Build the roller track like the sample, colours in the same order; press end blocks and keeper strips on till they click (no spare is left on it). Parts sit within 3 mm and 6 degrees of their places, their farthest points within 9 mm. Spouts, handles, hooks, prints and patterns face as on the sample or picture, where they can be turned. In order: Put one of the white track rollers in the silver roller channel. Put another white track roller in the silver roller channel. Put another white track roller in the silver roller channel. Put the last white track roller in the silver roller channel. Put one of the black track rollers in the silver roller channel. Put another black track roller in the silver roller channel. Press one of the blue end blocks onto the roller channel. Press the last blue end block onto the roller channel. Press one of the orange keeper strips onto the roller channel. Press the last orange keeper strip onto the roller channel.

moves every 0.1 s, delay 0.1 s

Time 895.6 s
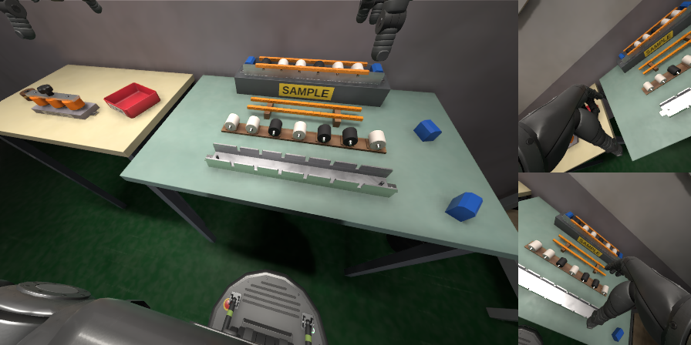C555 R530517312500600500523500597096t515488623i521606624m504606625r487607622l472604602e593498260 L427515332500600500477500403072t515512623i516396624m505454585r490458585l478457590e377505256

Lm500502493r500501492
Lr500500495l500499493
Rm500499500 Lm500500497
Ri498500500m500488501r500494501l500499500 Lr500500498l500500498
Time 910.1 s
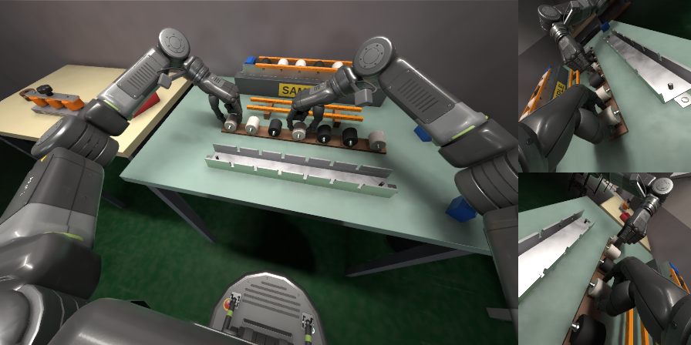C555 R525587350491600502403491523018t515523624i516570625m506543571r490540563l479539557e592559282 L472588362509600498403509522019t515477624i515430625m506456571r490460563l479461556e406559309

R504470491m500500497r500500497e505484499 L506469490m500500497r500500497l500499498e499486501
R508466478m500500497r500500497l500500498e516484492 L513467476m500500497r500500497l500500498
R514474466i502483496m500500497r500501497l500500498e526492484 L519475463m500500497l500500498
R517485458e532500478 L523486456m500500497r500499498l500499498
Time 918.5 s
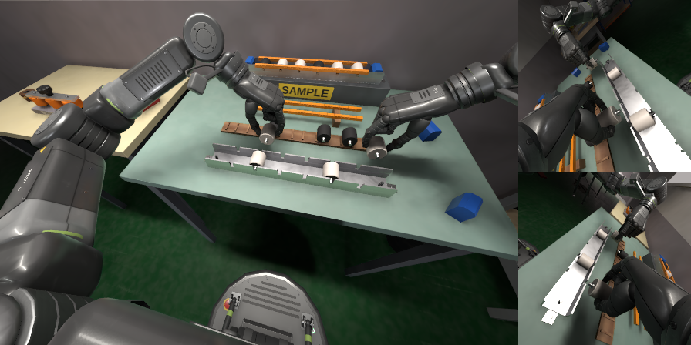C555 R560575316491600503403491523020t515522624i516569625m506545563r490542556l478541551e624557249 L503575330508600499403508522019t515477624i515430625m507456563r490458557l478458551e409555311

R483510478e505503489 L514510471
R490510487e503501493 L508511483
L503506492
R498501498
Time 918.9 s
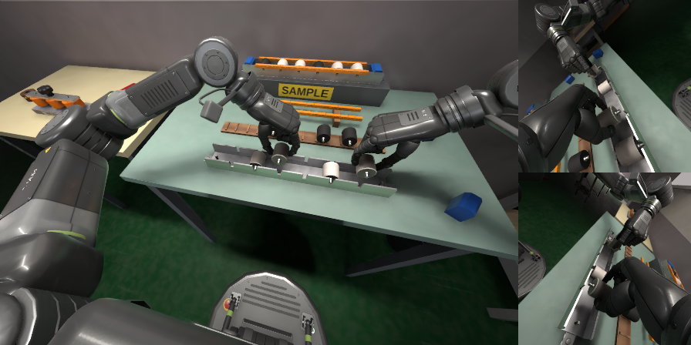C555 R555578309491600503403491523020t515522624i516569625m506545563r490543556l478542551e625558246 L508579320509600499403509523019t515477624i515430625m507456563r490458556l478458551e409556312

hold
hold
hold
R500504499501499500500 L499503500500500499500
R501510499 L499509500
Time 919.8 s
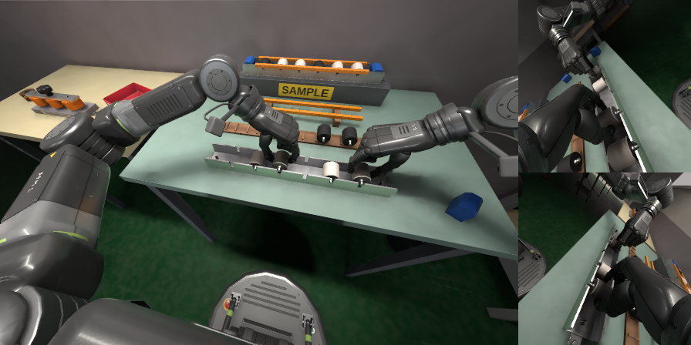C555 R555585308491600504403490522020t515522624i516569625m506545563r490543556l478542551e626560244 L508585319509600499403510522019t515477624i515430625m507456563r490458556l478458551e408559311

R499506499 L499506499
hold
hold
hold
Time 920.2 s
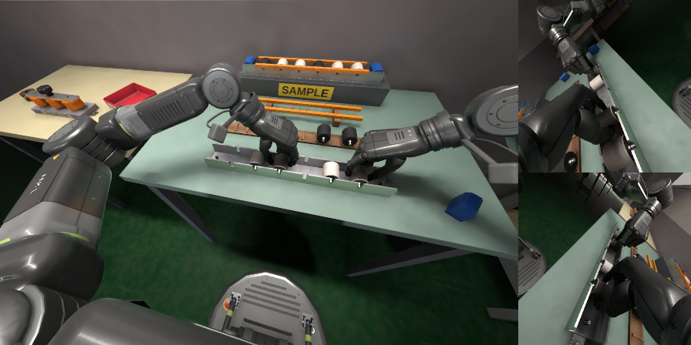C555 R555588308491599504403490522020t516522624i516569625m506545563r490543556l478542551e626562243 L508588319510600499403510522019t515477624i515430625m507456563r490458556l478458551e408561310

Rt501509499i501491498 Lt501491498i501509498
R500498499t499500500i500499500 L499497499t501500500i500501500
R500496499t500499500i500501500 L499496499t500501500i500499500
R500493500t500499500i500502500 L500492500t500501500i500498500
R499483500t500498500i500502500 L500483501t499502500i500498500
R500473503t500497500i500502500 L499473504t499503500i500498500
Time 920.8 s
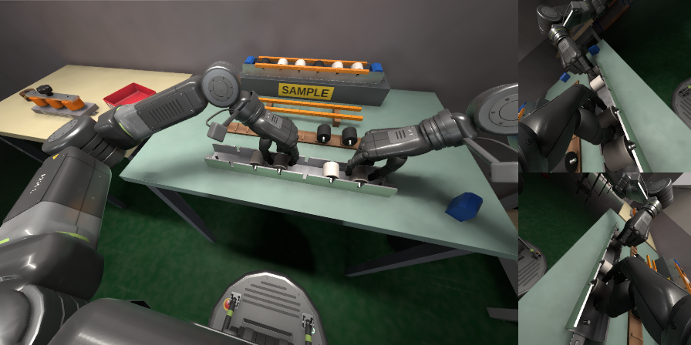C555 R555587308491600504403490522023t515520624i515571625m506545563r490543556l478542551e626561243 L508587319509600499403510523022t515479624i515428626m507456563r490458556l478458551e408560310

R502470516t500492500i500509500m500499505r500499502l500500502 L498470518t500508500i500492500m500501504r500500503l500501503
R504473532i500510500m500499506r500498506l501498505 L497474533t500508500i500491500m500500506r500501504e511486506
R504484543m500500506r500498504l501497505 L496485546m500500506r500503504l501502506e514490507
R505493549499499500500m500500506r500498506l501498505e479492536 L496494551m500500506r500501505e517494507
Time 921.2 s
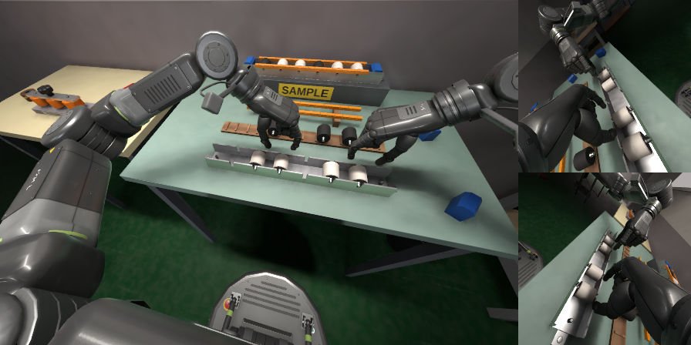C555 R556576315491599504403490522033t515513624i515579626m506544567r490542558l478541553e623558250 L508576326510600499403510523032t515486624i515421626m507456567r490458559l478459553e411556313

R506499549m500499505r500499505l500500503 L496499551m500501505r500501505l500500503
R506499546l500500502 L496499547500500500500r500499503l500500502
R505504536m500500502r500500502l500500502 L497504538r500500502
R504507527 L498508528m500500501r500500502
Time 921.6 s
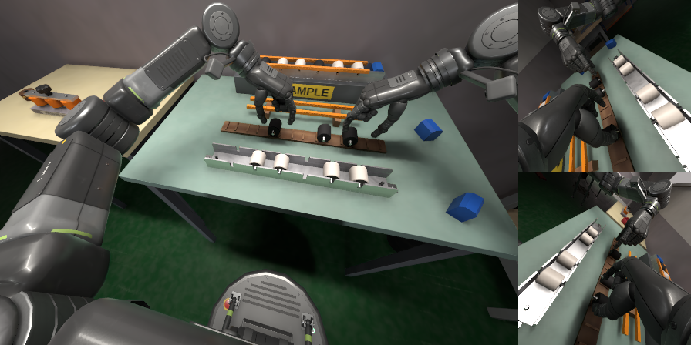C555 R558575336490599502403490521036t515512624i515582625m506543573r490540565l478539558e611555266 L506575349510599497403510523036t515489624i515418626m507457573r490459565l478460558e421553315

R502506514500500499500r500500501 L499506515l501500501
hold
hold
hold
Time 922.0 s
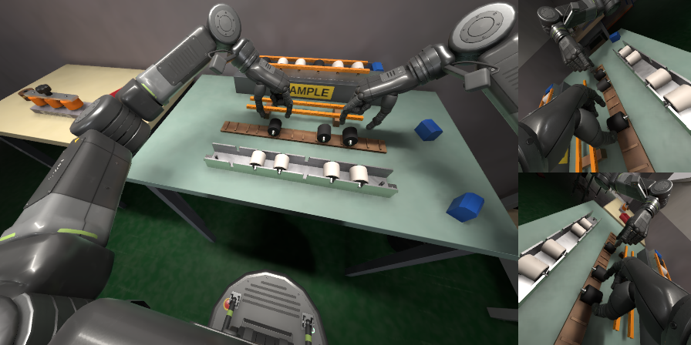C555 R559577342491600502403491521036t515512624i515582625m506544574r490540566l478539560e609555269 L506577354510600498403510523036t515489624i515418626m507457574r490460566l479461559e423554316

L499499499500500500500
R500501499t500503500i500497500 L499501499t500497500i500503500
R500507499t500505500i500495500 L500506499t500495500i500505500
R500513499501501500500 L500513499t500495500i500505500
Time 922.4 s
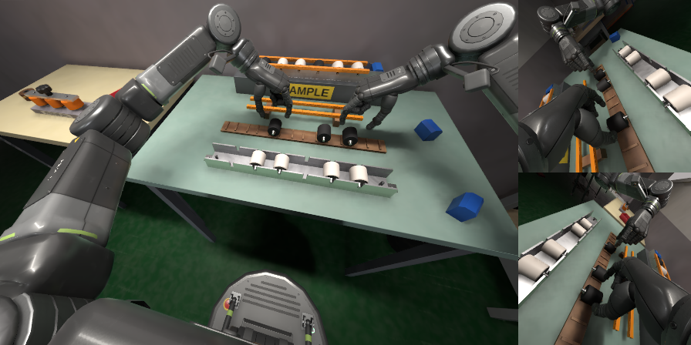C555 R559578342491600502403491522034t515513624i515580625m506544574r490540566l478539560e609555269 L506578354510600498403510523034t515487624i515420626m507457574r490460566l479461559e423555316

R500518499t500504500i500495500 L500518498t500496500i500505500
R501518499t500504500i500495500 L499519498t500496500i500506500
R500515499i500495500 L499515498t500496500i500506500e499505499
R500510499t500504500i500495500 L499510499t500496500i500506500
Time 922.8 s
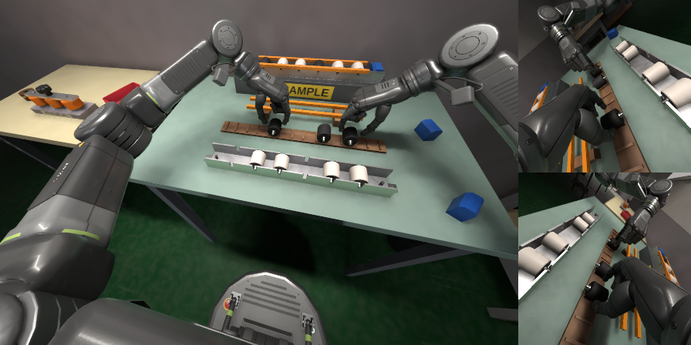C555 R559584342491600503403491522026t516518624i515574626m506544574r490540566l478539560e610559267 L506584354510600498403510523026t515482624i515426626m507457574r490460566l479461559e422558315

R499505499t499504500i499495500 L500504499t500496500i500506500
Rt499504500i499495500 Lt500496500i500501500
Rt499500500i500498500 L499501500500500501500t500501500i500503499
Rt500506499i501492498m500500499r500500499l501500499 Lt500494499i501509498m500500499r500500499
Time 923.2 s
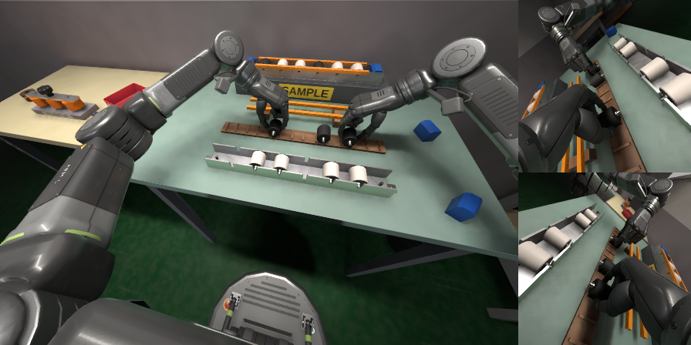C555 R559587342491600503403490522021t515521625i515571626m506544574r490540566l478539560e610561267 L506587355510599498403510523020t515479624i515429626m507457574r490460566l479461559e422559316

Rt501513497i502486496m500500497r500500497l501500497 Lt501488497i502516496m500500497r500500497l500500497
Rt502518496i503482495 L499500499t501483496i503520495
Rm500500497r500500497l501500497 Lm500500497r500500497
Rt501516496m500500497r500500497 Lm500500497r500500497l501500498
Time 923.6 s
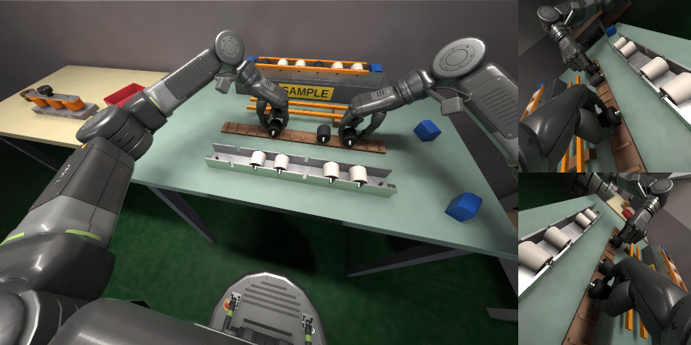C555 R559588342491600503403490522019t515522624i515569625m507544572r490540564l479539557e610561267 L506587355509600498403509523019t515477624i515431625m507457572r490460564l479460557e422559316

Rm500500497r500500497l500500498 Lm500500497r500500497l501499498
R499492498m500500497r500500497l500500498 L499494499m500500497r500500497l500499498
R499480498 L498483499
R491469493m500500497r500501497l500501498e501485502 L493472494i502518495m500500497r500499497l500500498
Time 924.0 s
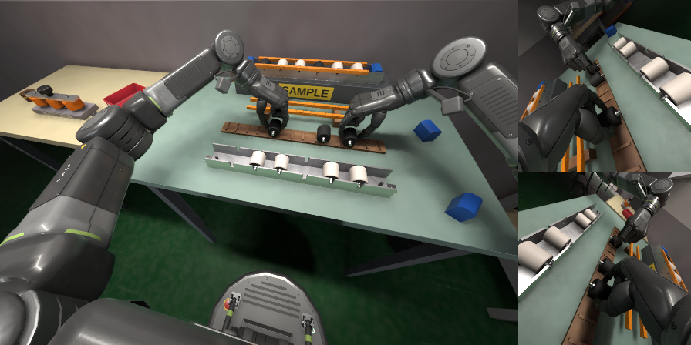C555 R559587342491600503403491522019t515522624i516569625m507544568r490540560l479540554e610560267 L506587354509600498403509523019t515478624i516431625m507457568r490460561l479460555e422558316

R479467484e502485500 L485466484
R468474475m500500497l500501498e504491497 L476472474m500500497r500499498l500499498
R461485470r499501499e504498496 L470484468
R458496468e503502496 L466495465m500499498r499499498l500499499
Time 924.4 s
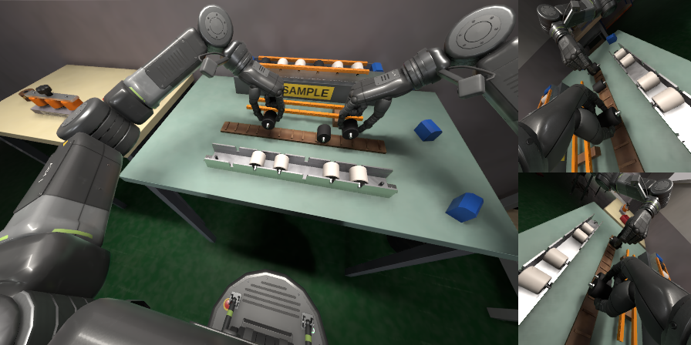C555 R552575337491600503403491522019t515522624i516569625m507544565r490541557l479541552e611555267 L501576349509600498403509523019t515478624i515432625m507457565r490459558l479459552e416554314

R458500468t502516496m500501499r500501499l500501499e501502498 L465499465
R458500468e499501501 L466499466
R459501468e497501503 L467501466
R464503473r499501499 L471504470
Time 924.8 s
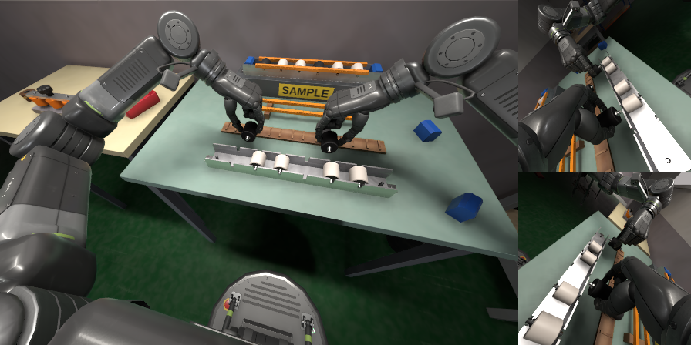C555 R536575324492600503403491522020t516522624i516569625m507545563r490542556l478542551e612555266 L487575335509600498403509523019t515478624i515432625m507456563r490458556l478458551e399555306

R473509479 L479509478
R485512487 L488511487499501500500
R495506495 L496506495
R500501499
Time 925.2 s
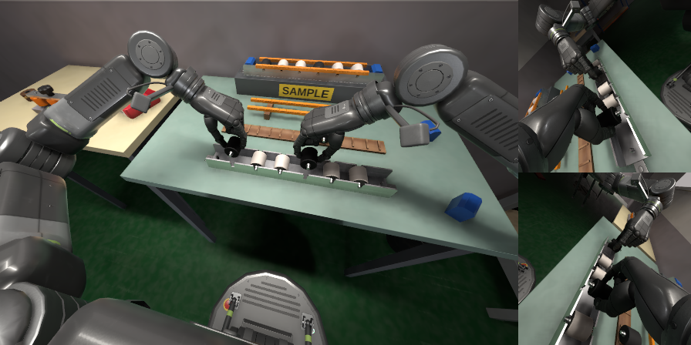C555 R524579316491600503403491522020t516522624i516569625m507545563r489543556l478542551e611557267 L478578327509600498403510523019t515478624i515432625m507456563r490458556l478458551e389557298

hold
hold
hold
R501498499 L502498498
R502499499
